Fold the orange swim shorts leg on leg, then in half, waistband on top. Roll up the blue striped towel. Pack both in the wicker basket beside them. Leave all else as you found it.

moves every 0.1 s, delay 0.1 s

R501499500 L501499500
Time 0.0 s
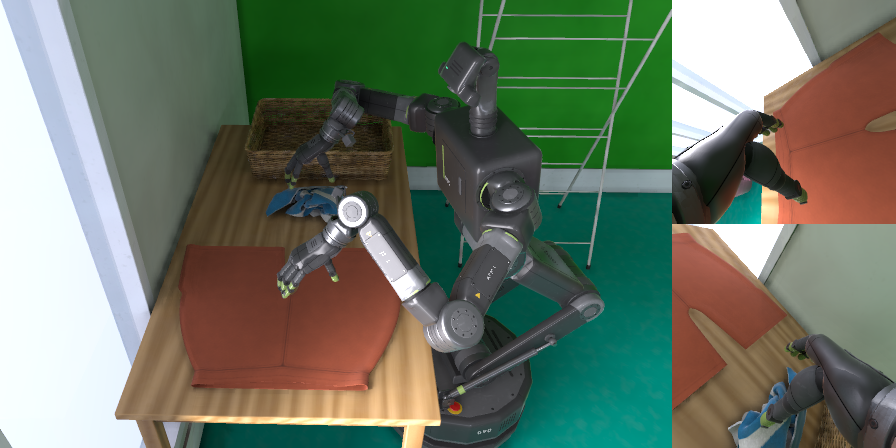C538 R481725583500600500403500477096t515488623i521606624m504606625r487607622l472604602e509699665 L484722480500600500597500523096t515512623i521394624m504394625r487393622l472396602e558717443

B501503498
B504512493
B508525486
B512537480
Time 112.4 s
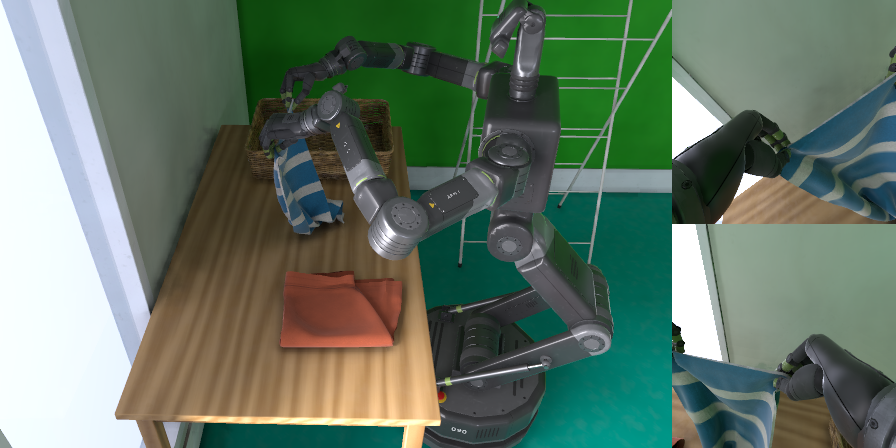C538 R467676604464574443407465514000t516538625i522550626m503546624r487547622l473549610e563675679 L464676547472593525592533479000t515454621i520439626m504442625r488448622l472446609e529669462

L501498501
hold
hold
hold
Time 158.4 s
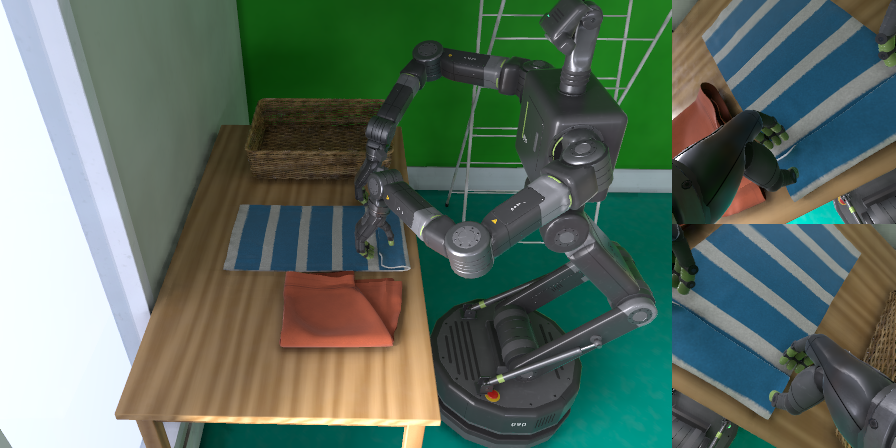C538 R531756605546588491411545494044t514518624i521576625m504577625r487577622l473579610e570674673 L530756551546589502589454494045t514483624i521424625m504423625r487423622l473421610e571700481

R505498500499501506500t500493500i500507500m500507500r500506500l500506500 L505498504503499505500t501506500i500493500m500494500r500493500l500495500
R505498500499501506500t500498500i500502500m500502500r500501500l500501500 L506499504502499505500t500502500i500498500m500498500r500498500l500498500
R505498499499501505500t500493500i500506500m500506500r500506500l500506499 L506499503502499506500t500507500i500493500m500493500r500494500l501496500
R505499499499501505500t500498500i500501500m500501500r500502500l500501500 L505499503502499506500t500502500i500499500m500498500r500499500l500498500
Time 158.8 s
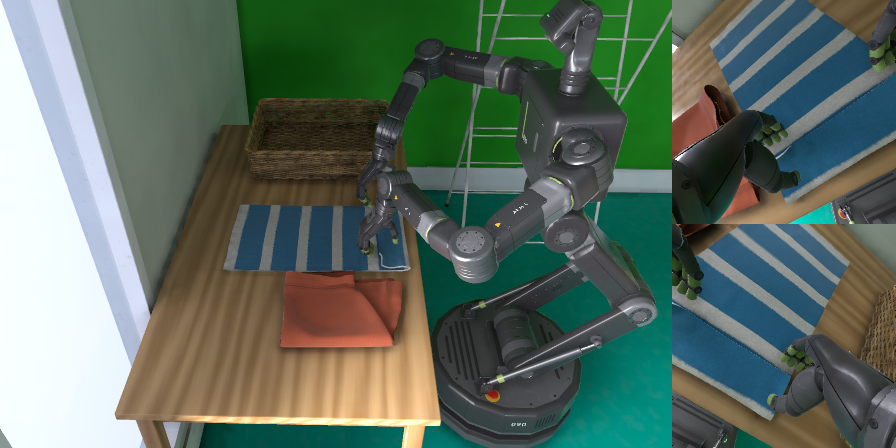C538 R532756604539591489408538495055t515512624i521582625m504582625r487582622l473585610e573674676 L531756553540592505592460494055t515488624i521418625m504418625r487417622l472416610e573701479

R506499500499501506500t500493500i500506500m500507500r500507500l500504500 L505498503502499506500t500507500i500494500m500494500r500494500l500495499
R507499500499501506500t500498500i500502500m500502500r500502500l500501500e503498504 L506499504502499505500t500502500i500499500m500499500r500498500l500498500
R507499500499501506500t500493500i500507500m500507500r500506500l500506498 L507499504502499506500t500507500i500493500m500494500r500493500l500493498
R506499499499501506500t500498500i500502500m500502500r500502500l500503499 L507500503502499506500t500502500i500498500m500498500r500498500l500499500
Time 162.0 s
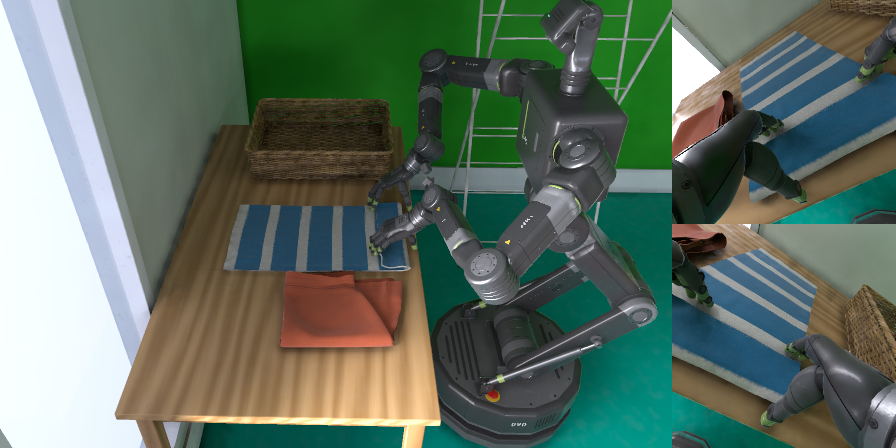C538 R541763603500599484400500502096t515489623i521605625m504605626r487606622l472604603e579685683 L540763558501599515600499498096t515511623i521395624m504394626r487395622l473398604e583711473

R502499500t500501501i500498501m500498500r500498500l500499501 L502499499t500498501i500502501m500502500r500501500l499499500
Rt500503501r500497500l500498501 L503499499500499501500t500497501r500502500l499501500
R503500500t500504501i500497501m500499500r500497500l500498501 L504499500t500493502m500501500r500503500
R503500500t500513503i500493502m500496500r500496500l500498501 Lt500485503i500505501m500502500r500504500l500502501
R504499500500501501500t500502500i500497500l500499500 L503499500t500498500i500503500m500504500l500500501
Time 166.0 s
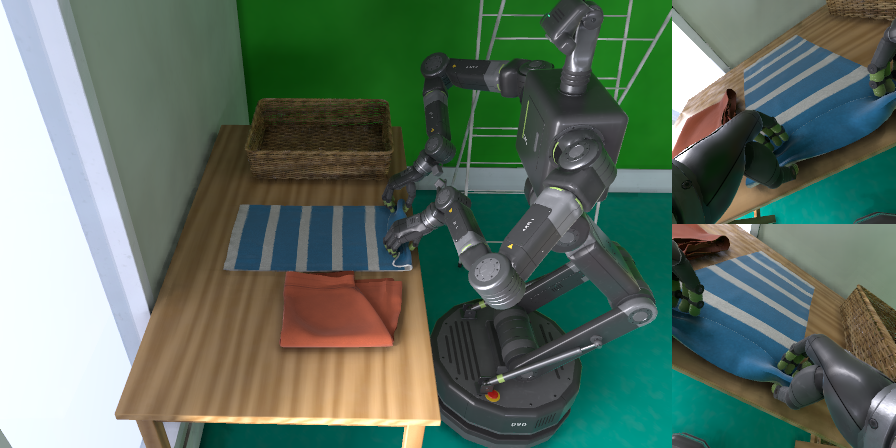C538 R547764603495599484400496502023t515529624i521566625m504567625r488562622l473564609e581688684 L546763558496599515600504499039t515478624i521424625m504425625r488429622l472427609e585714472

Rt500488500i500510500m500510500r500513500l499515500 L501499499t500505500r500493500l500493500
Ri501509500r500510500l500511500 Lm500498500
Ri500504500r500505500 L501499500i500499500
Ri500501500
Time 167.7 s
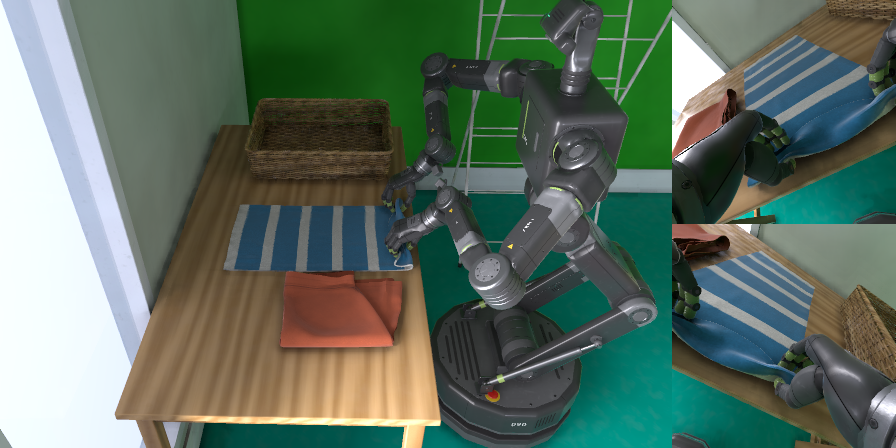C538 R547764603495599484400496502016t516536621i521565624m504568624r488567622l472569610e581688684 L546763558496599515600504499028t515472624i521431625m504429625r487430622l472428610e586714472

Rt500496501 Lt500500501i500501500m500502500r500501500l500501500
R501499499t500496501i500501500m500500501r500500499l500500499 L501499499t500495500m500501500r500506500l500506500
Rt500495501i500502500m500502501r500504500l500504500 L502499499t501489498i500504499m500502499
Rt500494501i500503500r500506500l500506500 Lt501486497i500506499m500504499r500505500l500505500
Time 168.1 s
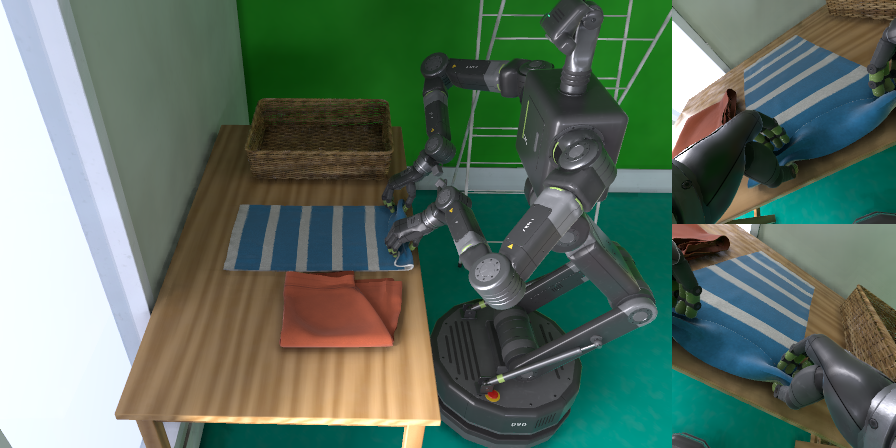C538 R547764603495599484400496502021t516531623i521566625m504567624r488563622l472566610e581688684 L546763558496599515600504499034t515478625i521429625m504429625r487428622l472426610e586714472

R501499500t500495500i500503500m500502500r500506500l500506500 Lt500493498i500504499m500503499
Rt500496500 Lt500499500i500501500r500502500l500502500
Rt500501500i500499500m500498500r500499500l500499500 Li500500501r500502500l500502500
R501499500t500506500m500499500r500494500l500494500 Lt500497499i500502500m500502500
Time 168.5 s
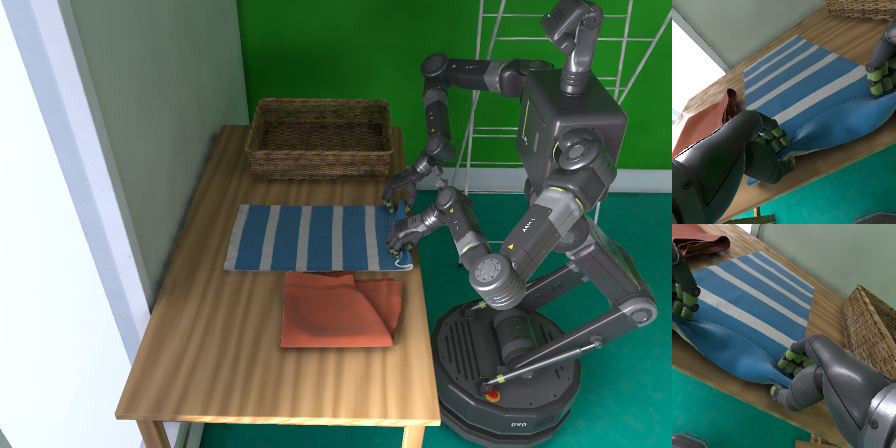C538 R547764603495599484400496502029t515525624i521569625m504569625r488570621l472572609e581688684 L547763558496599515600504499018t516466622i521434624m504432624r487434622l472432610e586714472

Rt501516497i500493499m500496499 Lt500496499r500502500l500502500
Rt502525492i500488497m500494498l500496500 Lt500498500
Rt502523492i500488497m500492498r500497500l500497500 Lr500502500
Ri500491497r500497500l500497500 L501499500t500493498i500505499m500503499l500501500
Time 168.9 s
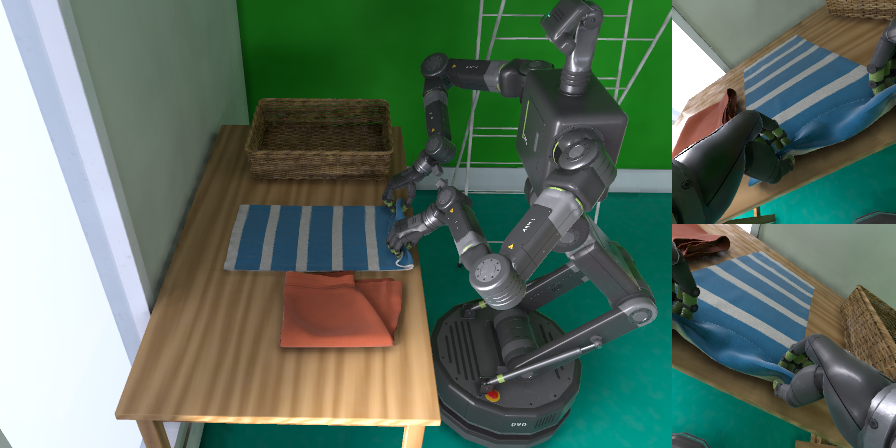C538 R547764603495599484400496502010t516539621i521563624m504566624r488565621l472567609e581688684 L547763558496599515600504499015t516465622i521435624m504434625r487436622l472435610e586714472

R501499500501500500500t501512496i499491498m500495499r500497500l500497500 Lt501484494i500509498m500506499
Rt501515493i499488496m500494498r500497500l500497500 L502500500t502477490i499512496m500508498r500502499l500501500
Rt501514494i499488497r500497500l500497500 Lt502479490i499511496m500507498l500502500
R501500500t501511495i500489497m500494498r500497500l500497500 Lt502482492r500503500l500503500
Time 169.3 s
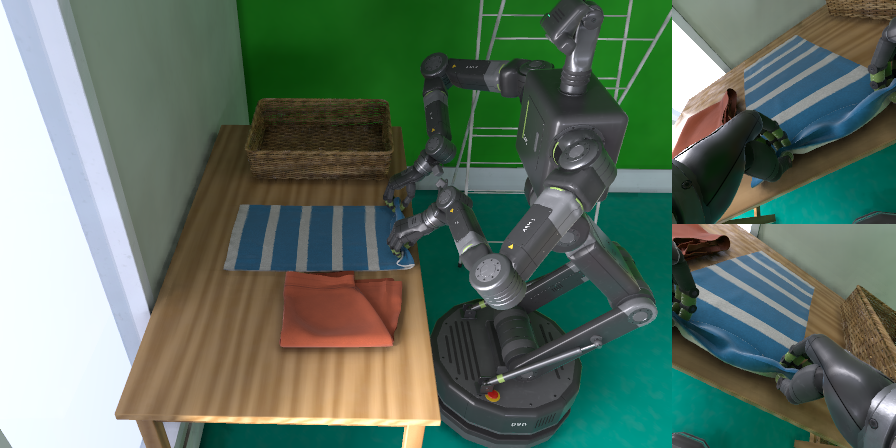C538 R547763603495599485400496502004t517544620i521562624m504563624r488562621l473564609e581688684 L547763558496599515600504499007t516460621i521439624m504437624r487437622l472436610e586714472

Rt501511496 L501499500t502482492i500512497
Rt502517492i500486495m501492498r500498500l500498500 Lt502480491i500513496m500506498r500502500
Rt502518492i499485495 Lt502480490i500514496m500507498r500502500l500502500
R501500500t502519490m501491497 L501499500t502479490r500502500
R502500500t502520490i499484494r500499500l500499500 Li499515495m500507498r500502500
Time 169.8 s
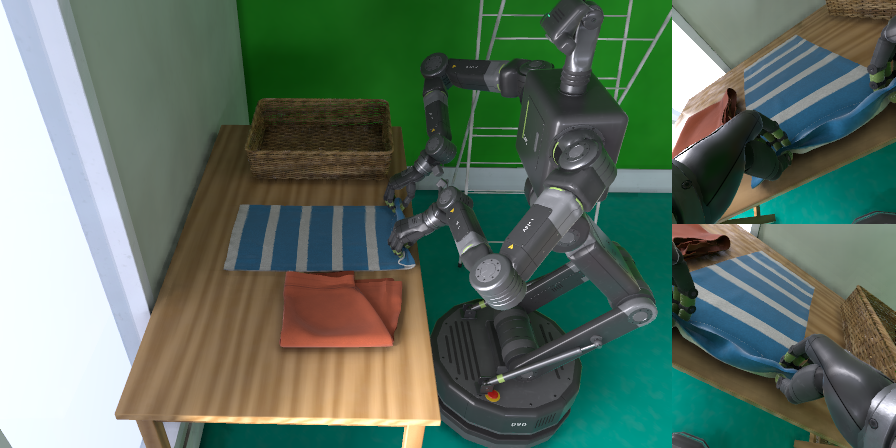C538 R547763603495599485400496502003t517544621i521561625m504562625r488558622l473559609e581688684 L547763558496599515600504499003t517458621i521439624m504440624r487441622l472439610e586714472

Rm500491497r500498500 L502499500t502478490r500502499l501502500
Rl500499500 Lt502477489m500507497r500502499
Rt502521490l500499500 Li500516495r500503500
Ri500483494m500491496 L501500499i500516494m501508497
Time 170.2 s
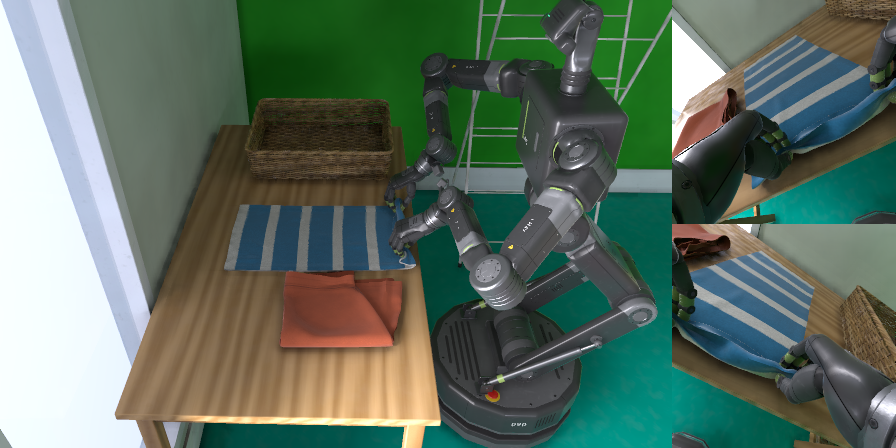C538 R547763603495599485400495502002t517544621i520561625m504561625r487556622l473558609e581688684 L547763558496599516600505499003t516458622i520439625m504440624r487442622l473441610e586714472

Rr500499500l500499500 Ll500501500
Rm500490496 Lt502476488i499517494
Rt502522489r500498500l500499500
Lm500508497
Lr500502499l500501500
R500500500500500498500i498482493m501490496 L500499500500500498500
R500499500500500495500 L499498500500500496500t502475488m500508497e495493500
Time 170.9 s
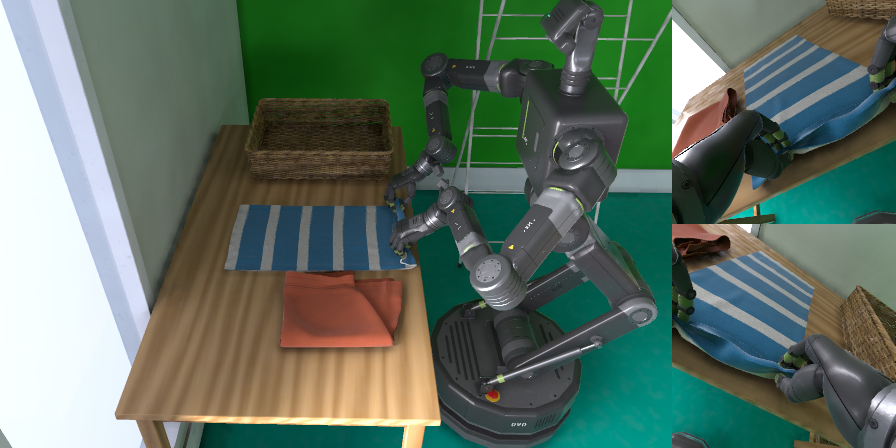C538 R547763603495599485400495502002t517544621i522561625m503561625r487555622l473557609e581688684 L547763558496599516600504499003t517458622i521440625m504441624r487444622l473443610e586714472

R499498500500499493500 L498498500500501493500
R498498500500499492500l500499500 L497497500500501492500m501508497
R497498501500499491500e495486498 L497497500500501491500i499518493m501509497r501502500l500501500
R497497500500498490500 L497496499500502490500t502474487
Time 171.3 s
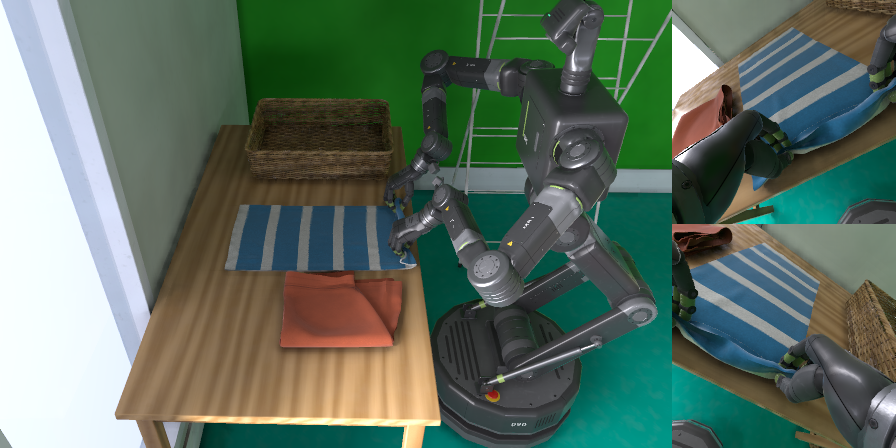C538 R547763603504599485400504501002t517544621i521561625m504560625r487555622l473557609e580685684 L547763558504599515600496498003t516458623i521440625m504441625r487444622l473443610e584711472

R496497500501498489500 L496497499499502489500
R496497500501498488500 L495496499499502488500
R495496501500498487500 L495497500499502487500
R495496501500498487500 L495496500499502487500r500502499
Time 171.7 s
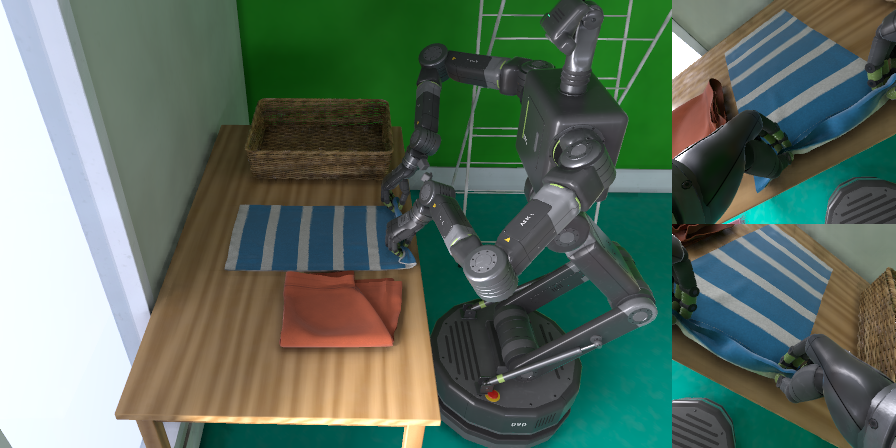C538 R546762604520597486402520499001t517544621i521561625m504560625r487555622l473556609e577679682 L546762558520597514598480496002t516459623i521440625m504442625r488445622l473444610e581708473

R495497500500498487500 L495497500499502487500l500501500
R495497500500498486500m500491496r500499500 L494496500500501486500
R495497500500498486500t502523488 L494497500500502486500
R494496500501498486500 L494497500499502486500t503472486
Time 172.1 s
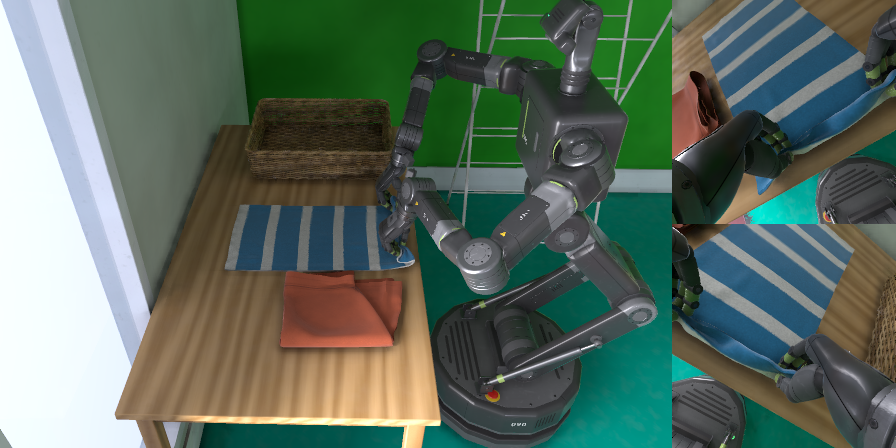C538 R545761604539591486408539496001t517543622i521560625m504559625r487555622l473556609e575676680 L544761558539591513592462494002t516459623i521441625m504443625r488446622l473445610e577706476

R494497500501498486500 L494498499499502486500
R494498500500499486500 L494498500499502486500
R495498500500499487500t502524488e491502486 L494497500500502487500m500508497
R495498500500498488500 L494497500500502488500
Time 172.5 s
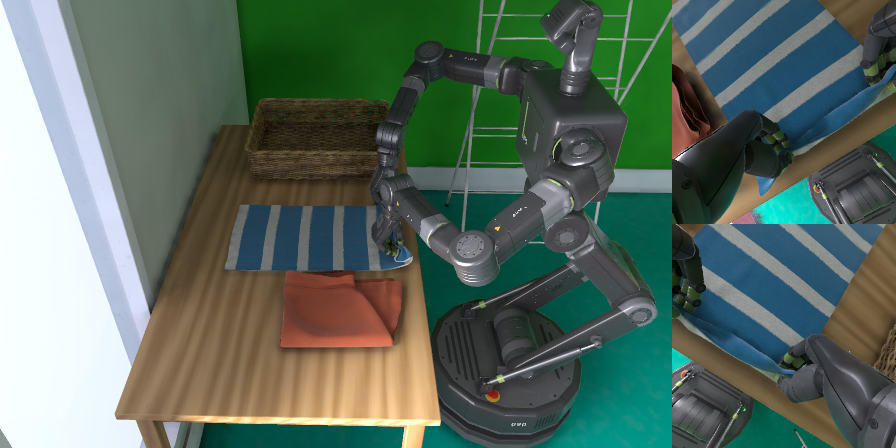C538 R542760604557582488418556494001t517543622i521560625m503558625r487554622l473556609e572676675 L542760558557582510582444492002t517459623i521441625m504443625r488447621l473445610e573705481

R494498500501498489500 L494498500499501489500
R495499500501499489500l500499500 L495499500499501489500i499518494r500501500
R495499500501499490500 L495499500499501490500
R496499500500499491500 L496499499499501491500i500517493l500501500
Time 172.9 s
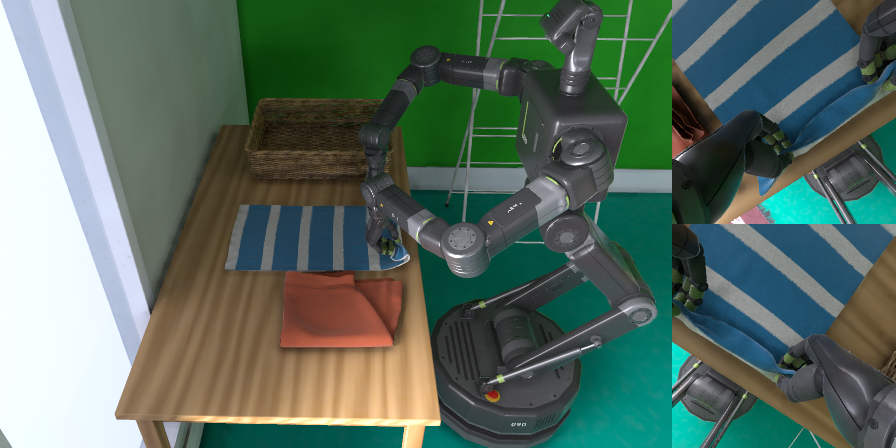C538 R540759604570571490429570493001t517543622i521560625m503558625r487554622l473556609e569677669 L540759558570571508571430490002t516460623i520442625m504444625r488447621l473445610e570704487

R497498500500499492500m501491497 L497499500500501493500t503470485i500518492m501508496r500501500
R498499500500499494500 L497499500500501494500i500517493e494496510
R499499500500499496500r500499500 L498499500500501496500
Ri499482493
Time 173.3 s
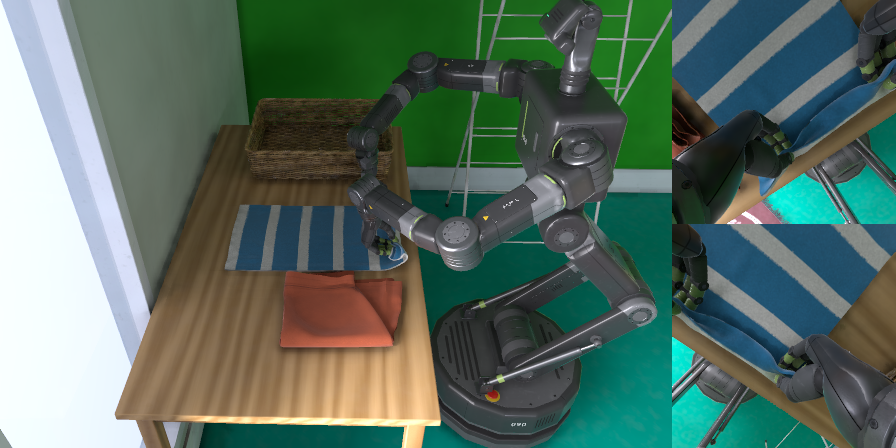C538 R539759604578562491437578492001t517543622i521560625m504558625r487554622l473555609e567680665 L538759558578562507563423490002t517460624i521442625m504444624r488448622l473446610e567703492

Lm500508497
Rt502525487
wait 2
Lr500501500
L501500499
hold
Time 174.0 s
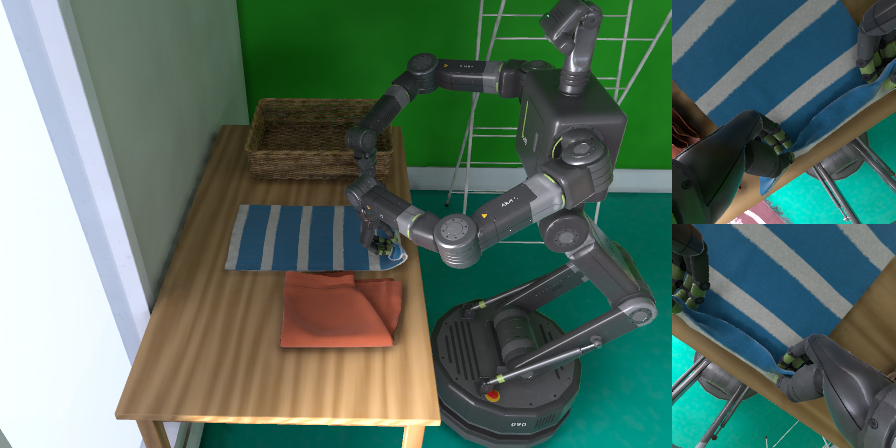C538 R539759604579561491439578492001t517542622i522559625m504557625r487553622l473555609e566680664 L538759558579561507562422489002t518460624i522442625m504445625r488448622l473446610e567703492

Ll500501500
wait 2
Rt501524488i498483494 Lt501471486
R500498500500500501500t500514494i498489496m500496497r500503500l499503500 L500498499500500501500t500481492i498511496m501504498r500497500l500497500
R500497500500500502500t498499500i499497499m500501499r500506500l500506500 L500497499t498498499i499502499m500498500r500492500l500495500
R499497500500500502500t498492502i500501500m500503500r500507500l500506500 L500497500499500502500t497504500i499499500m500497500r500493500l499493500
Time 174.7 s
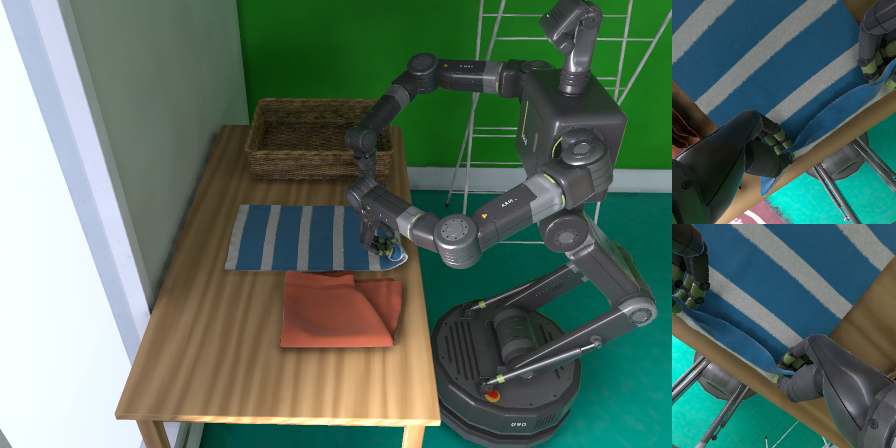C538 R539759604579561491438578492001t517542622i521559625m504557625r487553622l473555609e566680665 L538759558579561507562422489002t518460624i522442625m504445625r488449622l473447610e567703492

R499498500500500502500t498487502i500504500m500506501r500508500l500507500 L500497500t497510500i500495500m500492500r500492500l500494499
R499498500500501502500t498490502i500503500m500503501r500503500l500504500 L499498500500500502500t497506500i500498500m500496500r500497500l500495500
R499498500500501502500t499492500i500505500m500505500r500505500l500506500 L498498500500500502500t498509500i500494500m500493500r500494500l500493500
R499498500500500502500t500498500i500502500m500501500r500502500l500503500 L499498500500500502500t500503500i500497500m500498500r500497500
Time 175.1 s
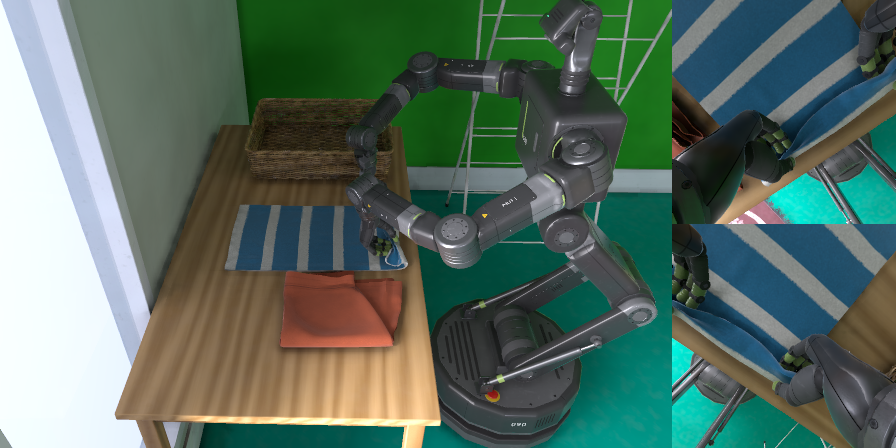C538 R538758604577563491436576492016t515531625i521562625m504563626r487562622l473564609e567680665 L537758558577563506564424490015t515468624i521438625m504438625r488439622l473439609e567702492

R498498500500500503500t500498500i500503500m500503500r500504500l500504500 L499498500500500502500t501503500i500496500m500496500r500495500l500494500
R498498500500500503500i500502500 L498499500500499503500t501502500l500496500
R498499499500500502500t500498500i500502500m500503500r500503500l500503500 L498499500i500498500r500497500
R498499499500500502500i500502500 L497498500500500503500i500498500m500498500r500498500l500498500
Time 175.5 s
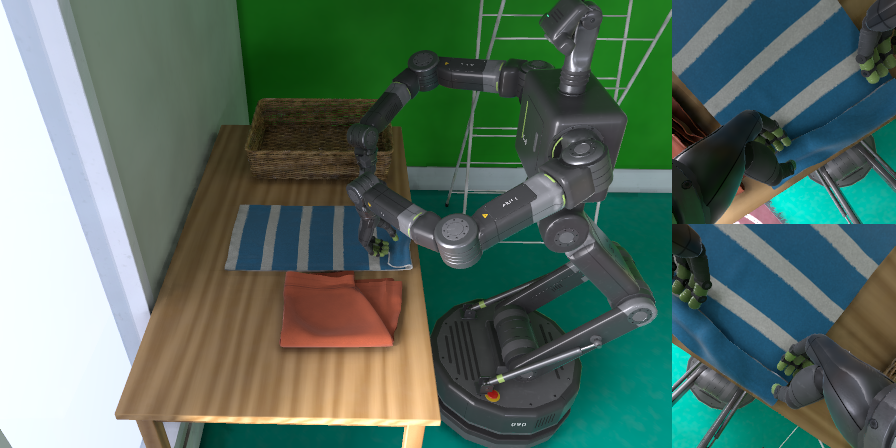C538 R537758604575566491433574492022t515528625i521565625m504565626r487565622l473568609e567679666 L536758557575565506566425490023t515472624i521435625m504434625r488435622l472432609e567702491

R497499500500501503500 L496498500500500503500m500499500
R496498500500501504500t500499500i500502500m500501500r500501500l500501500 L496499500500500503500t500501500m500499500r500499500
R495498500500500503500i500501500 L496499500500499503500i500499500r500499500l500499500
R494498500500500503500t500499500i500501500m500501500r500501500l500501500 L495498500500499503500t500501500m500499500r500499500
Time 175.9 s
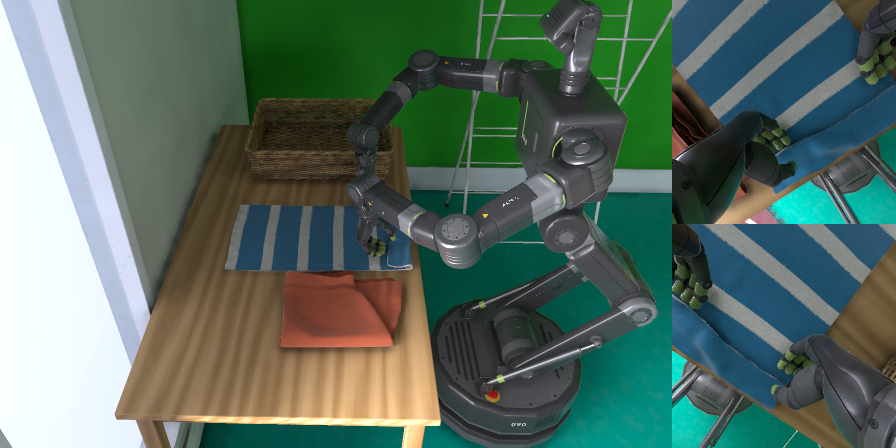C538 R535758604572569490430571493026t515526625i521568625m504568625r487568622l473570609e567678666 L534758558572569507569428491026t515474624i521432625m504432625r487432622l472430609e567702491

R494499500500500503500 L494498499501500503500
R494499500500501504500t501499500i500501500m500501500r500501500l500501500e499496499 L493499500501500504500t500501500i500499500r500499500l500499500
R493499500500501504500 L493499500500500504500
R493498500500500504500 L493499500500499504500
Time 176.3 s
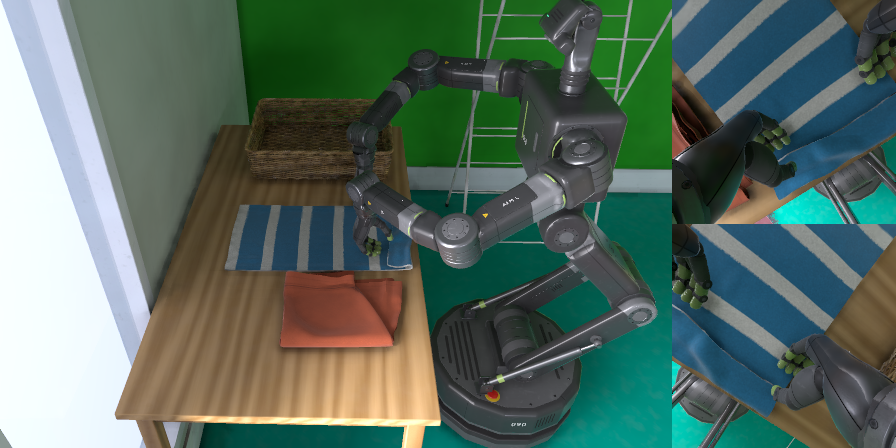C538 R532758604568572490427568493028t515526625i521569625m504569626r487569622l473571609e567678666 L531758558569572508572432490028t515475624i521431625m504431625r487431622l472429609e567701491

R492499500500500504500t500499500 L492499500500499504500
R492499500500501504500 L491499500500499504500m500499500
R491499500500501504500 L491498500500500504500
R491499500500500504500 L492499500500500504500
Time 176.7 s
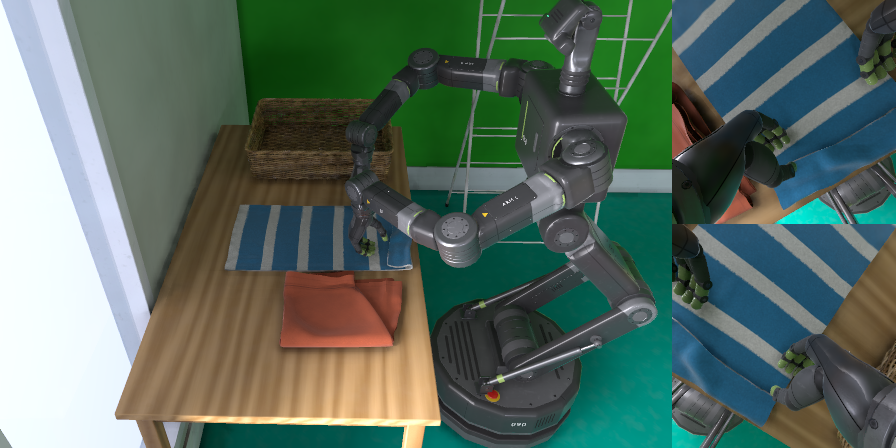C538 R528758604564576489423564493029t515525625i521569625m504569626r487569622l473571609e567677666 L527758558565576508576436491029t515475624i521431625m504431625r487430622l472429609e566701491

L495499500
R499499500
hold
hold
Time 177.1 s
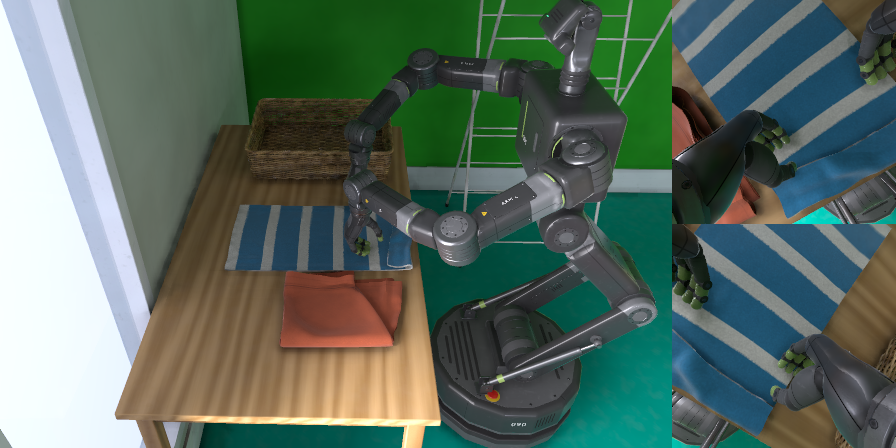C538 R525758604562578489421561493030t515524625i521569625m504569626r487569622l473571609e566677665 L525758558562578508578438491029t515475624i521431625m504430625r487430622l472429609e566701492

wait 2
R504497500501501503500 L503497498500499503500
R507495499501501505500 L506495497499499505500
R509494499501501507500 L508494495499499507500
R510493499502501508500 L509494495499499508500
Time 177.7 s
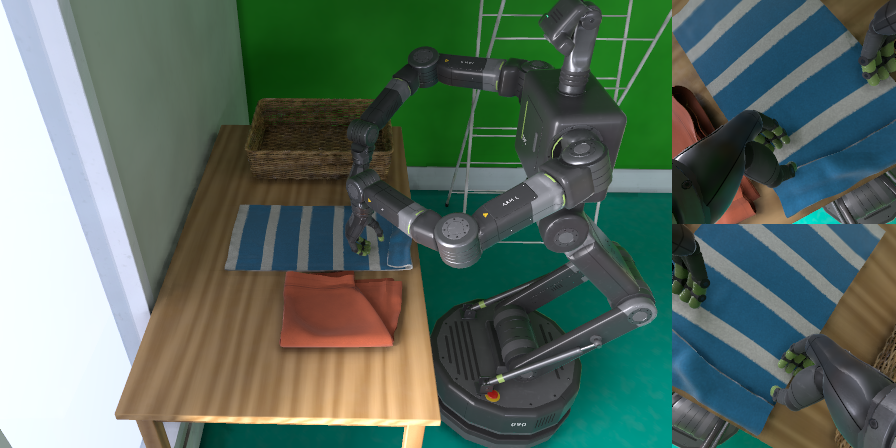C538 R526758604560579490420560494030t515524625i521569625m504569626r487569622l473571609e567676667 L525758557560579509580440492029t515475624i521431625m504430625r487430622l472429609e567700490

R512493499502501509500 L510493494499499509500
R513493498502501509500e505487509 L511493495498499510500
R515494498502501510500e505487508 L512494494498499510500
R515494498502501511500 L513494494498500511500
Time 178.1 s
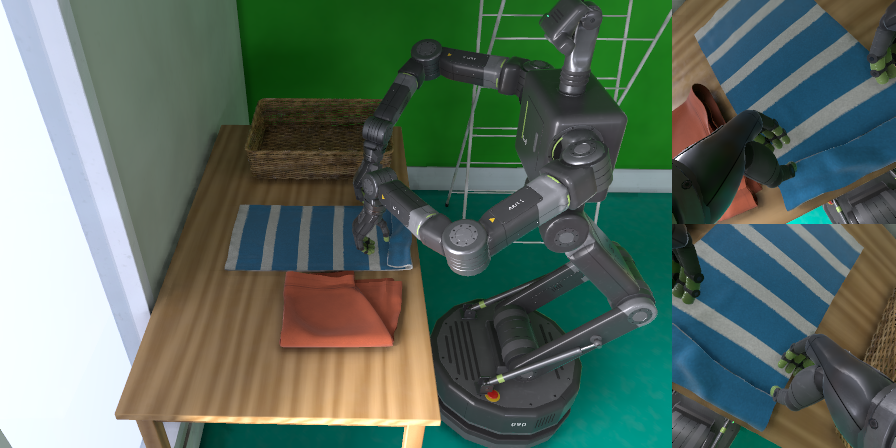C538 R530756604548587491412548497030t515524625i521569625m504569626r487569622l473571609e569671671 L529755555548587508587452495029t515475624i521431625m504430625r487430622l472429609e570700483

R517495498502501512500 L514495493498500512500
R517496499502501512500 L514496493498499512500
R518497498502501513500 L515497493498499513500
R519498498502501513500 L516498493498499513500e510500485
